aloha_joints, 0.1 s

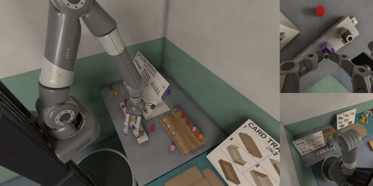R joints -1 23 -19 141 7 24 117, 362 -105 98, -6 -3 -100, -88 -47 7, 9, tips 0 -18 176, 30 95 176, 0 15 178, -30 95 176. Torso joints 807. Base. Camera 47 -483 831, 47 51 -72, 71 -70 -3
[-0.024, 0.397, -0.333, 2.465, 0.115, 0.413, 2.048, 0.06, 0.000, -0.018, 0.176, 0.030, 0.095, 0.176, 0.000, 0.015, 0.178, -0.030, 0.095, 0.176, 0.807, 0.000, 0.000, 0.000]

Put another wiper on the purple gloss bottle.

[-0.028, 0.393, -0.336, 2.465, 0.111, 0.417, 2.048, 0.09, 0.000, -0.020, 0.176, 0.030, 0.095, 0.176, 0.000, 0.018, 0.178, -0.030, 0.095, 0.176, 0.807, 0.000, 0.000, 0.000]
